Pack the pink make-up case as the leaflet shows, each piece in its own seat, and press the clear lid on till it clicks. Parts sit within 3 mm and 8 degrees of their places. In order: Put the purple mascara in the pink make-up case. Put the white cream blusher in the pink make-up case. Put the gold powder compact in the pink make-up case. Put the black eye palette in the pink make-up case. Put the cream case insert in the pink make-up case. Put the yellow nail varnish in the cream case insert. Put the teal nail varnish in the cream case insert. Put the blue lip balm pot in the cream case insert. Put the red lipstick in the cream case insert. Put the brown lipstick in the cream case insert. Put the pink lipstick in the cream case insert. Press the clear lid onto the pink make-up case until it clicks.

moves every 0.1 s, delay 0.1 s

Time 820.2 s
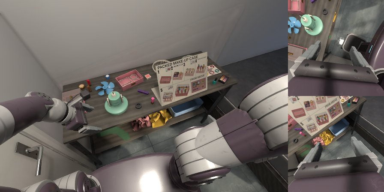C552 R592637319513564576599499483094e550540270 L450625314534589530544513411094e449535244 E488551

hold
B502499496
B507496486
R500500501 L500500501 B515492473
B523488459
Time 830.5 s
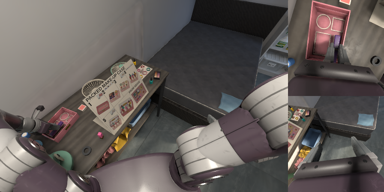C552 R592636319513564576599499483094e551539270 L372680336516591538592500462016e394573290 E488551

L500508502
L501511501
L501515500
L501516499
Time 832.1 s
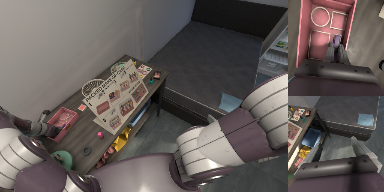C552 R592636319513564576599499483094e551539270 L372692336515591538592501461016e392581292 E488551

hold
hold
hold
L500500500500500500510
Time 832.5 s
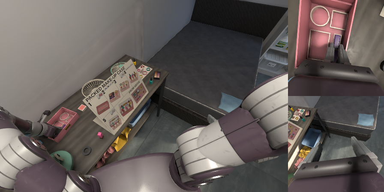C552 R592636319513564576599499483094e550539270 L372693336515591538592501461016e391582293 E488551

L500499500500500500503
hold
hold
hold
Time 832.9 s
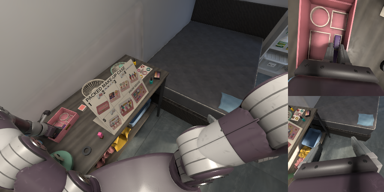C552 R592636319513564576599499483094e551539270 L372693336515591538592500461020e391582293 E488551

hold
L500499500
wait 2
L500488500
L500476500
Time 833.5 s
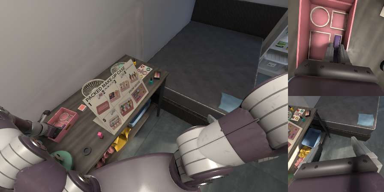C552 R592636319513564576599499483094e550539270 L372693336515591538592501461020e391582293 E488551

L500464500
L501458500
L501454500
L501454500
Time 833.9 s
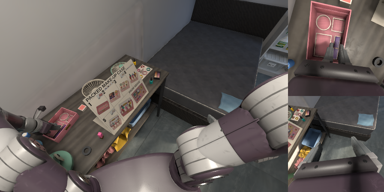C552 R592636319513564576599499483094e551539270 L372680337515591538592501461019e395572290 E488551

L500458500
L500464500
L500472500500500500500
L501479500
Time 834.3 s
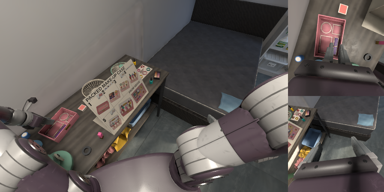C552 R592636319513564576599499483094e550539270 L372663336515591538592501461019e401562286 E488551

L501488499
hold
hold
hold
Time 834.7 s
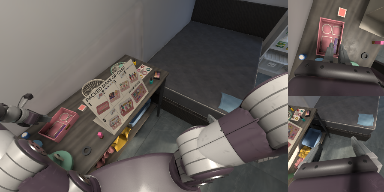C552 R592636319513564576599499483094e550539270 L372657336515591538592501461019e403559284 E488551

hold
L501500500500502500500
L502500502501506502500
L502501504501511504500
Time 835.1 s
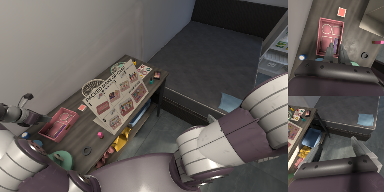C552 R592636319513564576599499483094e550539270 L372658337515591538591502458019e403559284 E488551

L503502505501517507500
L503503507501524509500
L504504509501530511500
L505505511501536513500
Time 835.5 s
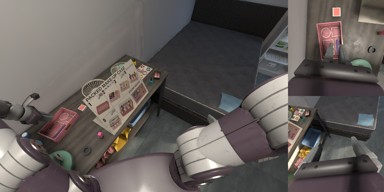C552 R592636319513564576599499483094e550539270 L373659339516592535576511436019e403560286 E488551

L505505512502541514500
L506506514503546515500
L507507515503550516500
L508507516503554517500
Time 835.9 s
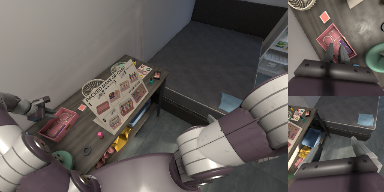C552 R592636319513564576599499483094e550539270 L375662345516594529521525406019e404563291 E488551

L508507517502558518500
L508508519502561518500
L508508519502563517500
L509508520502565516500
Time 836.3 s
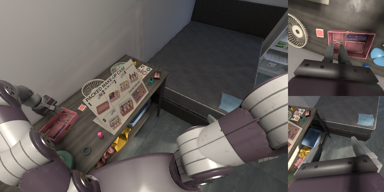C552 R592636319513564576599499483094e550539270 L378665352512597520438523425019e406568298 E488551

L509508520501566516500
L510507520501566516500
L510507520500565515500
L510506520499564514500
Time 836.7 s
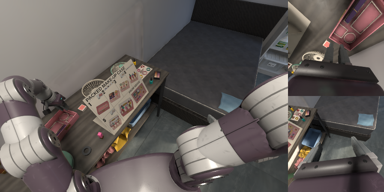C552 R592636319513564576599499483094e550539270 L382669360506599513401505509019e409573305 E488551

L509506520498562513500
L509505519497559513500
L509505518497556512500
L509503517497552511500
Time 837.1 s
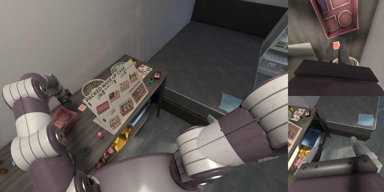C552 R592636319513564576599499483094e550539269 L386672368497600508444491583019e414578311 E488551

L509503515496547509500
L508502514496542509500
L507503511496537508500
L507501510496531506500
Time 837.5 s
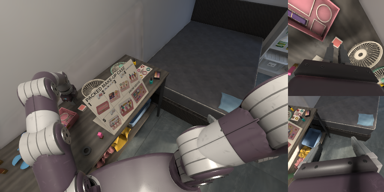C552 R592636319513564576599499483094e550539269 L389673375489599508508493599019e419582316 E488551

L505501508497525505500
L504500506498519504500
L503500503498512503500
L501499501499506501500
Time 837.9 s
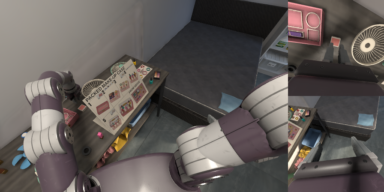C552 R592636319513564576599499483094e550539269 L391674378485599507541499591019e421584318 E488551

L500499500
hold
hold
L500509499501500500540
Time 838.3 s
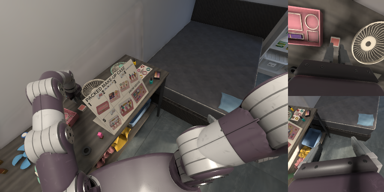C552 R592636319513564576599499483094e550539269 L391674378485599507544500590019e422584318 E488551

L500518499501500500540
L500523498500499500534
L500522499
L501518499
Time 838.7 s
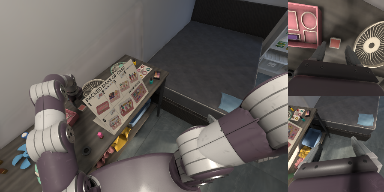C552 R592636319513564576599499483094e550539269 L391682378485599507543500590062e421588319 E488551

L501512498501500501500
L500506499
L500503499
hold
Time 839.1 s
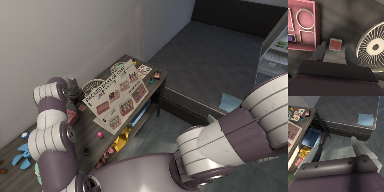C552 R592636319513564576599499483094e550539269 L391687378484598508543500590062e421592321 E488551

hold
hold
L501506498500501499500
L501513498500502499500
L500517498
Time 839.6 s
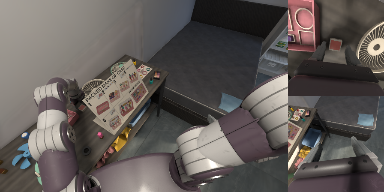C552 R592636319513564576599499483094e550539270 L392689378485599508544500590062e421592321 E488551

L500516498500501500500
L500513498
L500508499
L500504499
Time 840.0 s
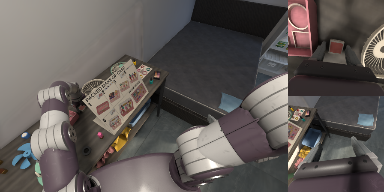C552 R592636319513564576599499483094e550539269 L391695378485599508545500589062e420597322 E488551

hold
hold
L500498499500500500460
L500498499500500500460
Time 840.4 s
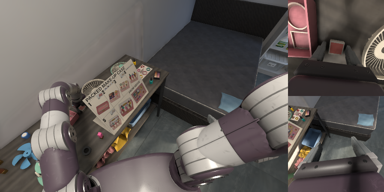C552 R592636319513564576599499483094e550539269 L391696378485599508545500589062e420598322 E488551

L500499500500500500460
L501499500500500500490
L501498499500500500490
L500495499500500500490
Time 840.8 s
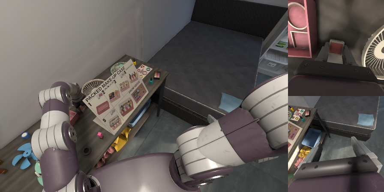C552 R592636319513564576599499483094e550539269 L392696378485599508545500589043e420598322 E488551

L500491499
L500485499
L500481499
L500486499
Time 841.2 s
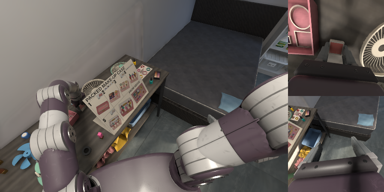C552 R592636319513564576599499483094e550539269 L392691378485599508545500589043e420596321 E488551

L500494499
hold
hold
L498489496
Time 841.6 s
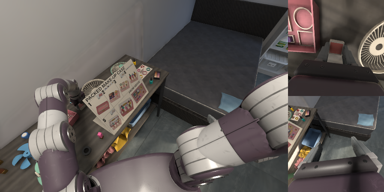C552 R592636319513564576599499483094e550539269 L392689378485599507545500589043e420593321 E488551

L495478490501499500500
L490470482501498500500
L486470474500498500500
L483480468500498500500
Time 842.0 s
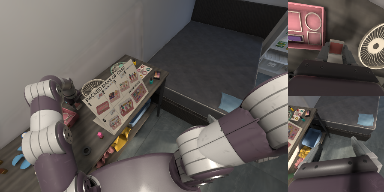C552 R592636319513564576599499483094e550539269 L389681373485598509544499590043e419586317 E488551

L481494465500497501500
L483505468
L487508475499498500500
L491507483
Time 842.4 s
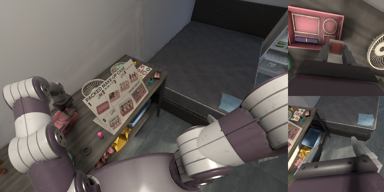C552 R592636319513564576599499483094e550539270 L381679360484598509541499591043e416577311 E488551

L494504489500499500500
L497502493
L499501496
hold
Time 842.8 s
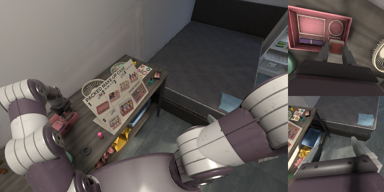C552 R592636319513564576599499483094e550539270 L379681356484598508540499592043e413577309 E488551

L500499499
hold
L500499499
hold
L500501497499499500500
L500504495498497500500
L501508495
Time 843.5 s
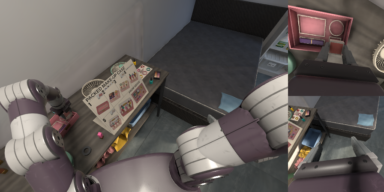C552 R592636319513564576599499483094e550539270 L379681356484598508540499592043e413577309 E488551

L501512497
L501516499
L500518499
L500514499
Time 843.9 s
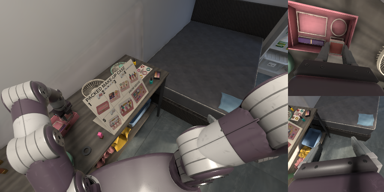C552 R592636319513564576599499483094e550539270 L379686355484598506538501593043e412581310 E488551

L500508499
L501503499
hold
hold
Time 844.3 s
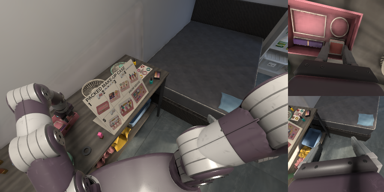C552 R592636319513564576599499483094e550539270 L379691355484598506538501593043e412584311 E488551

hold
L500500500
L500502501
L501504500
L501506499501500500500
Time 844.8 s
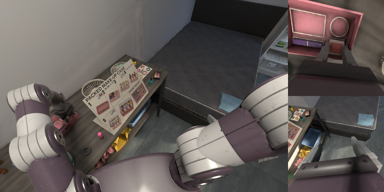C552 R592636319513564576599499483094e550539270 L379692355484598506538501593043e412585312 E488551

L501506499
L500505499
hold
hold
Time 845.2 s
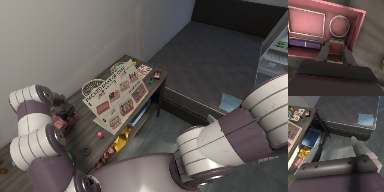C552 R592636319513564576599499483094e550539270 L379694355484598507538500593043e411586312 E488551

hold
L500499499500500500510
L500499500500500500503
hold
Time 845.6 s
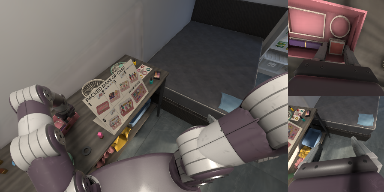C552 R592636319513564576599499483094e550539270 L379695355484598506538500593052e411587312 E488551

hold
hold
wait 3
E507499
E527496
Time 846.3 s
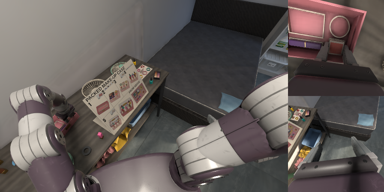C552 R592636319513564576599499483094e550539270 L379695355484598507538500593046e411587312 E488551

E557491
E592486
E622482
E643479
